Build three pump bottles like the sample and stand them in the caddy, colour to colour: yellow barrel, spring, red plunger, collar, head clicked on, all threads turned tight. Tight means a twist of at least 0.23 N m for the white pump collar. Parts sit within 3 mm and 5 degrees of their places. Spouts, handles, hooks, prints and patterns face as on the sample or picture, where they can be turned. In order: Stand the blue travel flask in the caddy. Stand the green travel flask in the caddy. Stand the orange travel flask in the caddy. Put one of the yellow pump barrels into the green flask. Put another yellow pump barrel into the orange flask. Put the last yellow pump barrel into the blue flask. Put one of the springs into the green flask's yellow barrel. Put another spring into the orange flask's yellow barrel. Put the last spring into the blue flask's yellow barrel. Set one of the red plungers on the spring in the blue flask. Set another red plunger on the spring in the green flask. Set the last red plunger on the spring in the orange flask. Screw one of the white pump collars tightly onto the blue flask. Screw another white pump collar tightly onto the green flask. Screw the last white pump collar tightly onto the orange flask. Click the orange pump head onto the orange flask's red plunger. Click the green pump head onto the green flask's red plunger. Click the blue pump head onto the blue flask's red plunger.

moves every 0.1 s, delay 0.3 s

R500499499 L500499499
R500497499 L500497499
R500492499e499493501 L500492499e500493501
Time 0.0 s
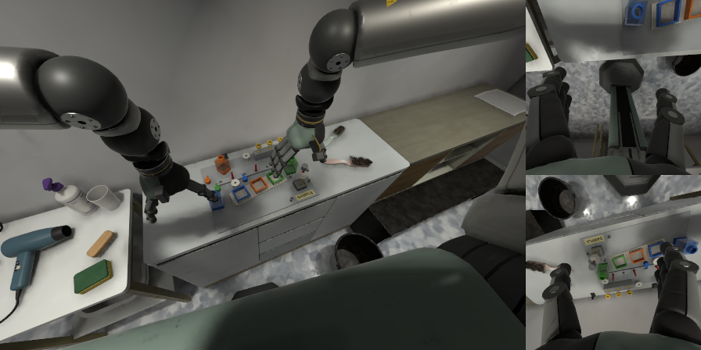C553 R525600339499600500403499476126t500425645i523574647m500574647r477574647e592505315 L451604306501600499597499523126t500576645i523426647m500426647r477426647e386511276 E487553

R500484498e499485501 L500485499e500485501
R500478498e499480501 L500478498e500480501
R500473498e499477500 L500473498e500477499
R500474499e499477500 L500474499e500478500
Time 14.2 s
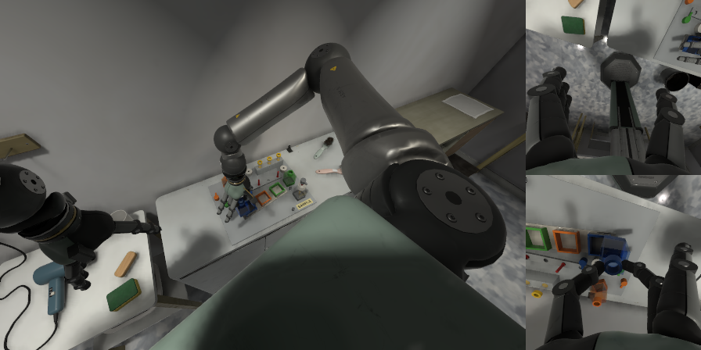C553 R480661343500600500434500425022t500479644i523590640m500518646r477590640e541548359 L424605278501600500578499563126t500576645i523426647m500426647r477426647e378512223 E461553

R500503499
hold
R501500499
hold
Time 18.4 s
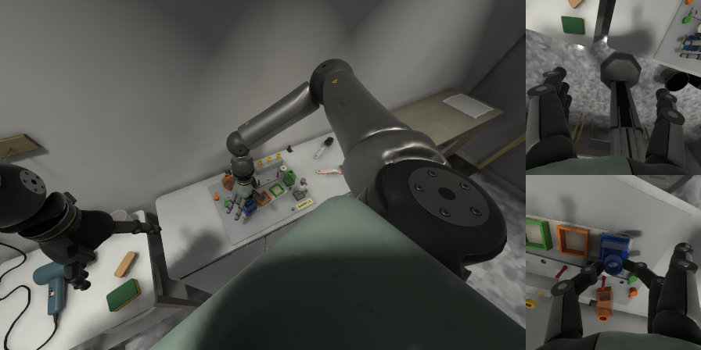C553 R483672348500600500437500422027t500477644i523590640m500521646r477590640e540555359 L424604278501600500578499563126t500576645i523426647m500426647r477426647e378511223 E461553

R512475508i500506495r500506495
R523472517i500504497r500504497
R536478528i500505496r500505496e546492497
R547487535i500504497r500504497
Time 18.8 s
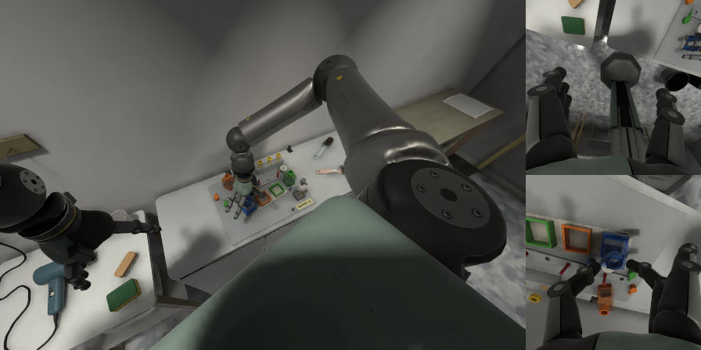C553 R485666349500600501437501422039t500471644i523594636m500527646r477594636e545551359 L424604278501600500578499563126t500576645i523426647m500426647r477426647e378511223 E461553

R552497539i500504497r500504497
R550502539i500504497r500504497
R550506539i500504496r500504496e536510488
R548508537i500504496r500504496e529509489
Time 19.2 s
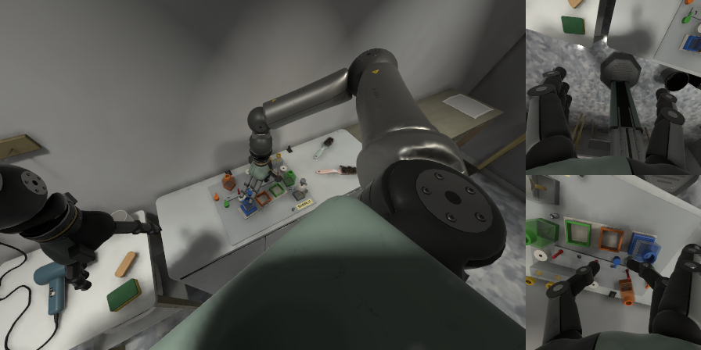C553 R506660366500600500437500422039t500470644i523598634m500527646r477598634e565549356 L424605278501600500578499563126t500576645i523426647m500426647r477426647e377512223 E461553

R544511533
R537512529500500500500
R527512519
R515510511
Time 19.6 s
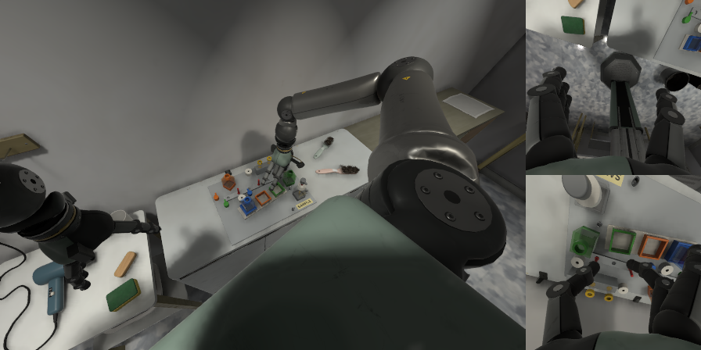C553 R524663381500600500437500422039t500470644i523601630m500527646r477601630e579552351 L424604278501600500578500563126t500576645i523426647m500426647r477426647e378511223 E461553

R506507504
R501504499
hold
hold
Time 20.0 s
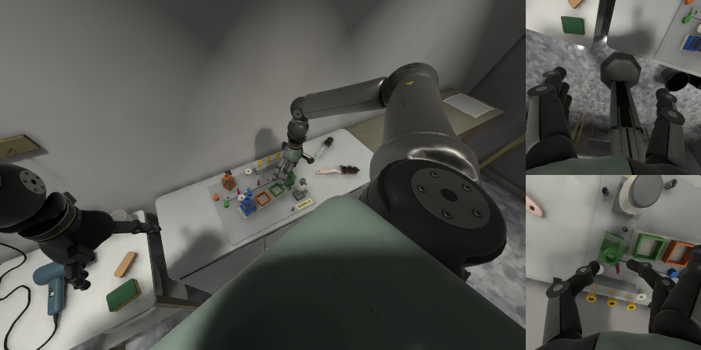C553 R532669387500600500437500422039t500470644i523602629m500527646r477602629e581554350 L423604278501600500578500563126t500576645i523426647m500426647r477426647e377511223 E461553

hold
hold
hold
hold
hold
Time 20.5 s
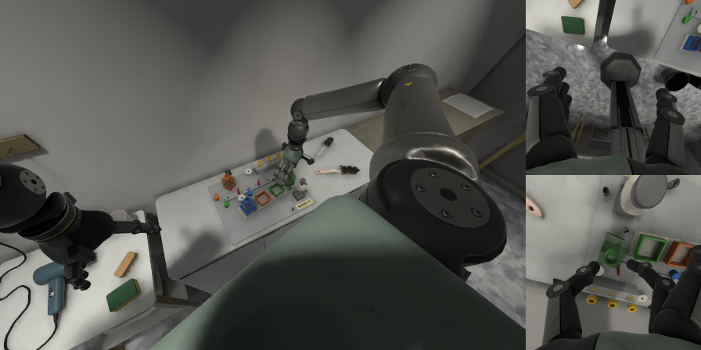C553 R532669387500600500437500422039t500470644i523602629m500527646r477602629e581554351 L424604278501600500578500563126t500576645i523426647m500426647r477426647e378511223 E461553

hold
hold
R499498498
hold
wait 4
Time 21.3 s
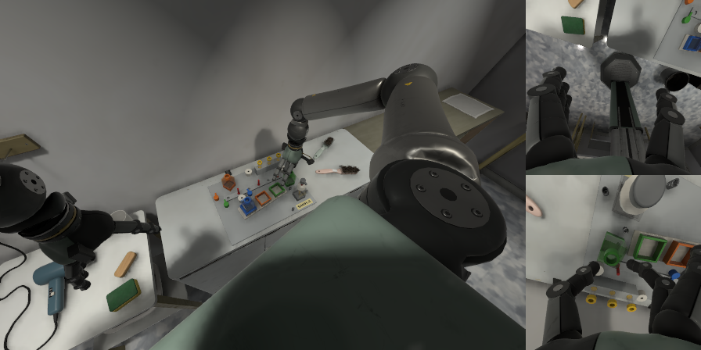C553 R532669387500600500437500422039t500470644i523602629m500527646r477602629e581554351 L424604278501600500578500563126t500576645i523426647m500426647r477426647e378511223 E461553

hold
R501505500
R501511500
R501513500
R500511499t500501500m500499500
R500506498t500504500m500496500
R500503498t500508500m500492500
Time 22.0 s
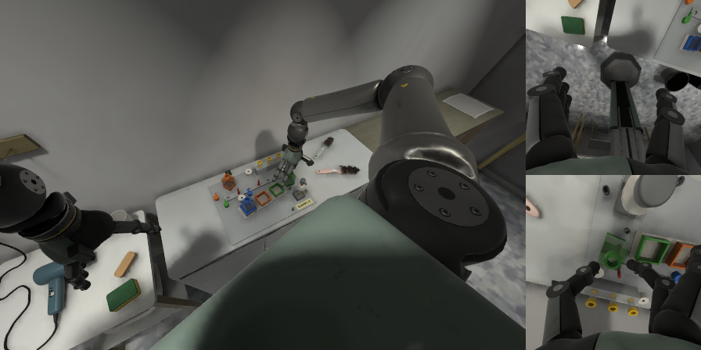C553 R532673387500600500437500422039t500470644i523602629m500527646r477602629e579555351 L424604278501600500578500563126t500576645i523426647m500426647r477426647e378511223 E461553

Rt500511501m500490501
Rt500502500i500500501m500497500r500500501
Ri500501500r500501500
Rt500502499m500495498
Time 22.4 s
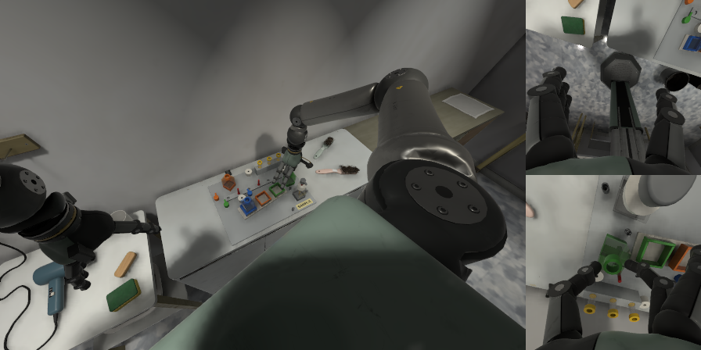C553 R532675387500600500437500422028t500476645i523602629m500521646r477602629e578556352 L424604278501600500578500563126t500576645i523426647m500426647r477426647e378511223 E461553

Rt500507498i500496504m500489497r500496504
Rt500512497i500493506m500483495r500493506
Ri500492507m500485495r500492507
Ri500492506m500485495r500492506
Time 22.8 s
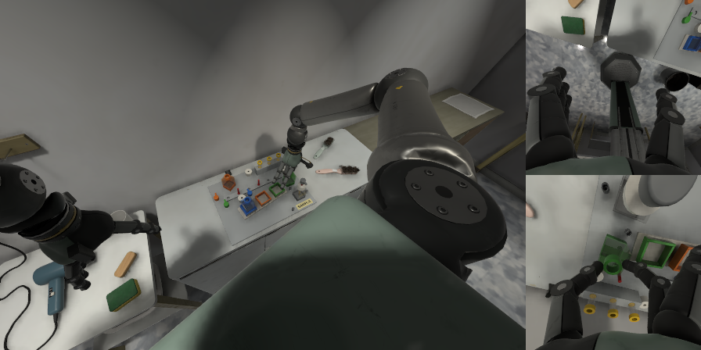C553 R532675387500600500437500422024t500477645i523602630m500519646r477602630e578556352 L424604278501600500578500563126t500576645i523426647m500426647r477426647e378511223 E461553

Rt500511497i500494504r500494504
Ri500496503r500496503
R500498499i500495503m500485494r500495503
R500492499i500495503r500495503
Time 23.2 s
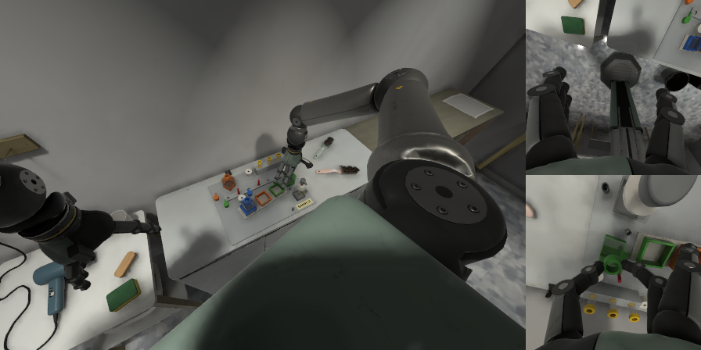C553 R532675387500600500437500422022t500478645i523591639m500518646r477591639e578556352 L424604278501600500578500563126t500576645i523426647m500426647r477426647e378511223 E461553

R499483498i500497502m500484494r500497502
R496469495500499500500i500497502r500497502
R491459490500498500500e509485496
R481463481501495500500i500499501r500499501e503485499
R473476473500493500500
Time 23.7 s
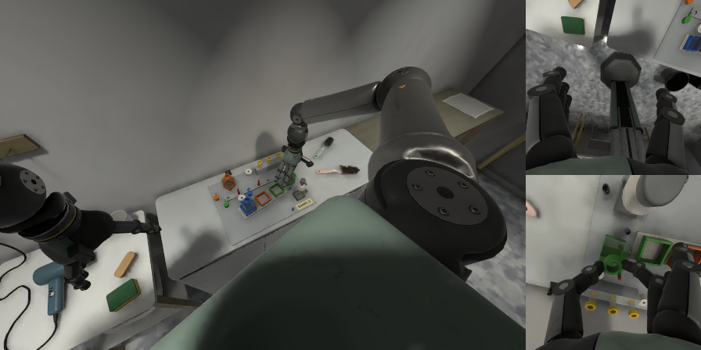C553 R532668386500600500438500422022t500478645i523587641m500518646r477587641e581554350 L424604278501600500578500563126t500576645i523426647m500426647r477426647e378511222 E461553

R470493470500492499500
R472506473500493499500i500503498r500503498
R481513481499495500500
R490513490499497501500
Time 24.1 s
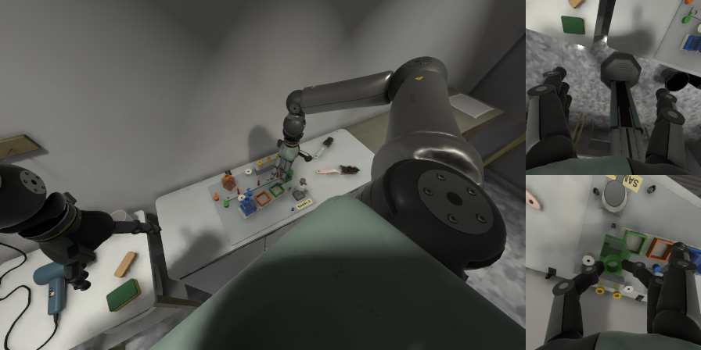C553 R521658377500600501445501416022t500478645i523586642m500518646r477586642e580550351 L423604278501600500578500563126t500576645i523426647m500426647r477426647e377511223 E461553

R497508495
R500504497
hold
hold
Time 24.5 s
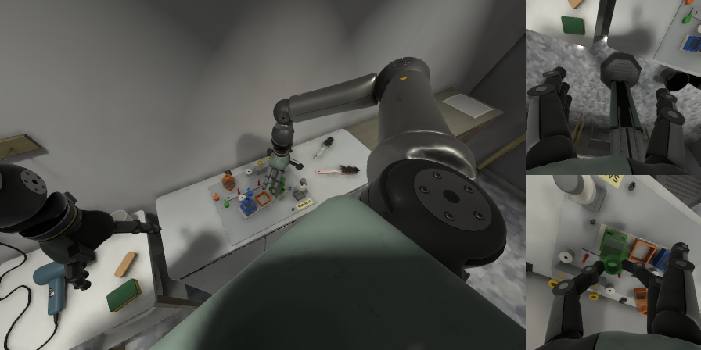C553 R516663372500600500450500413022t500478645i523587641m500518646r477587641e576552353 L424604278501600500578500563126t500576645i523426647m500426647r477426647e378511223 E461553

hold
hold
hold
hold
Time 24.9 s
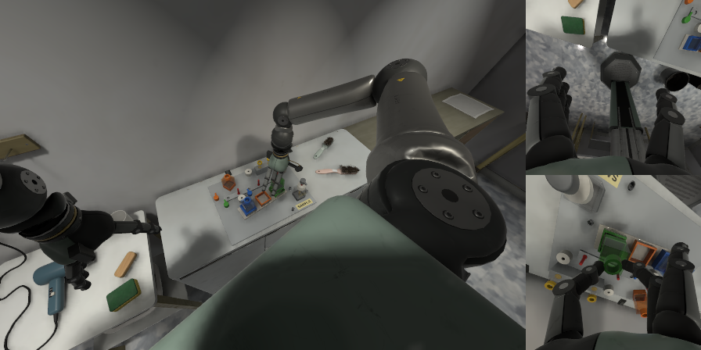C553 R516664372500600500450500414022t500478645i523587641m500518646r477587641e576552353 L424604278501600500578500563126t500576645i523426647m500426647r477426647e378511223 E461553

hold
R501499499
R501500500500501500500
R500502500
R500503499
R500504499
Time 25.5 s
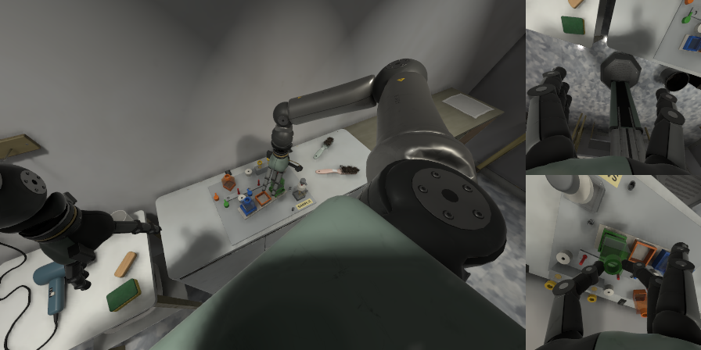C553 R516664372500600500449500414022t500478645i523587641m500518646r477587641e576552353 L424604278501600500578500563126t500576645i523426647m500426647r477426647e378511223 E461553

R500504499
R500504498
R500504498
R500504498
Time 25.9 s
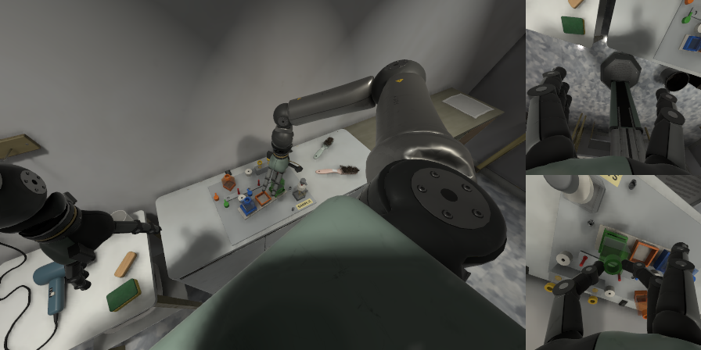C553 R516666372500600500449500414022t500478645i523587641m500518646r477587641e575553353 L424604278501600500578500563126t500576645i523426647m500426647r477426647e378511223 E461553

R500504499
R500504499
R500504499
R499504498
